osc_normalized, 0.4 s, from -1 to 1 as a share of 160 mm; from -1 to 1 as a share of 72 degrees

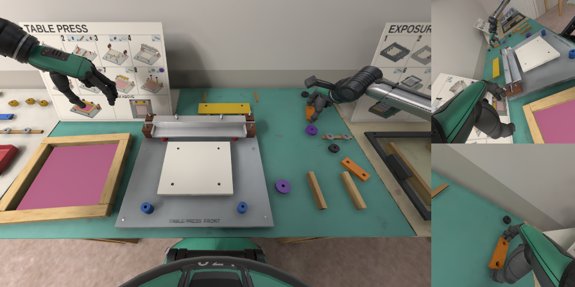R 589 -365 14, 0 0 -100, 96 -28 0, 69, tips 15 6 124, 24 90 125, 6 90 125, -10 41 57, -21 41 52. L 481 323 156, -1 0 -100, -26 97 1, 59, tips 15 -10 125, 24 -84 126, 6 -84 125, -10 -40 66, -21 -39 60. Base. Head 0 46. Camera 143 0 440, 57 0 -82, 0 -100 0

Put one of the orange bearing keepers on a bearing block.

[-0.127, 0.340, 0.272, 0.001, 0.004, 0.046, -0.14, 0.001, -0.017, 0.002, 0.000, 0.000, 0.000, 0.001, 0.007, 0.002, -0.006, 0.008, -0.009, -0.002, 0.006, -0.005, 0.000, 0.000, 0.000, 0.000, 0.000, 0.000, -0.23, 0.000, 0.000, 0.000, 0.000, 0.000, 0.000, 0.000, 0.000, 0.000, 0.000, 0.000, 0.000, 0.000, 0.000, 0.000, 0.000, 0.000, 0.000, 0.000, 0.000]
